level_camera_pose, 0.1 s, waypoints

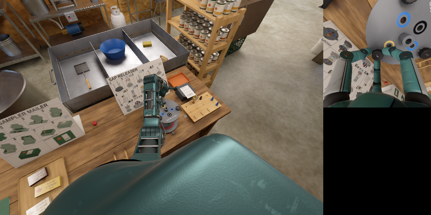R -9 699 502, 0 100 -1, -54 -1 -84, 30, tips 0 -23 152, 20 12 153, -20 12 152. Base. Head -46 57. Camera 900, 0 84 54, 100 0 0
R498675376500600499446499416030t500500500i500500500m500500500 B500500500 E500500

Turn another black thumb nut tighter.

R498675376500600500461500408009t500511496i485491493m514492494 E503500
